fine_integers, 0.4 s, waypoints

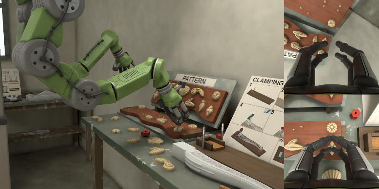R 574 -135 78, 54 1 -84, 2 -100 -1, 0, tips 18 -7 146, 18 5 147, -18 6 147, -18 -6 147. L 585 300 206, 59 12 -80, -37 92 -13, 19, tips 19 18 147, 18 -18 147, -18 -18 147, -18 17 147. Base. Camera -114 -1001 371, 49 85 -17, 87 -50 2
57385,-13495,7828,-30044,-209,-8826,0,1848,-715,14635,1842,527,14672,-1842,626,14667,-1842,-628,14667,58505,29959,20580,-5230,24349,-97,1940,1875,1750,14708,1842,-1789,14664,-1842,-1754,14683,-1842,1743,14665,0,0,0

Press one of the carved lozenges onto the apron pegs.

57523,-13512,5712,-29819,-211,-9563,0,1849,-366,14479,1842,28,14473,-1842,226,14467,-1842,-228,14467,58576,29962,20532,-5227,24354,-80,1961,1903,1824,14752,1842,-1756,14654,-1842,-1715,14674,-1842,1706,14657,-17,3,0
